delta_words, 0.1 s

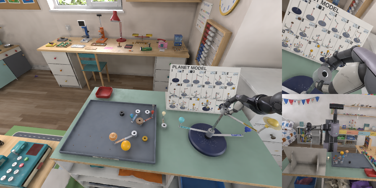R 359 397 354, -35 93 14, 38 0 93, 22, tips 12 21 104, 20 55 105, 5 56 105, -9 36 47. Base. Head -8 41. Camera 1439, 0 65 76, 100 0 0

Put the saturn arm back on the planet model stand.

R down 36 close 15t503522493i498487496m499490496r500500500 B500500500
